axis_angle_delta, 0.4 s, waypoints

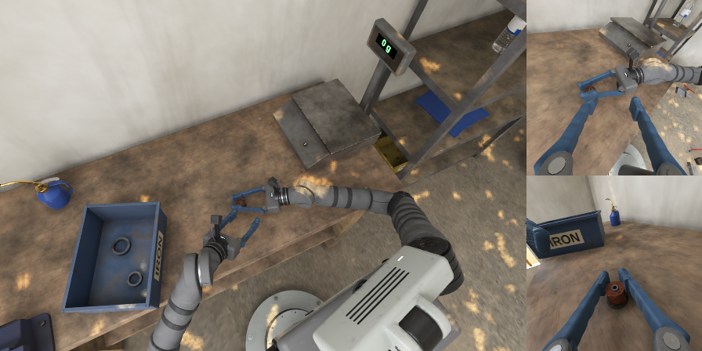R 536 21 33, 48 84 -26, 86 -50 -2, 18. L 430 42 134, 40 -74 -54, -82 -55 14, 64. Camera 124 194 1057, 39 -27 -88, -53 -85 3

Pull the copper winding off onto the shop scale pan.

right position: -1.4 -2.5 2.8; rotation: 0.53 0.84 -0.08 14.8; gripper: 0.0
left position: 0.0 0.0 0.0
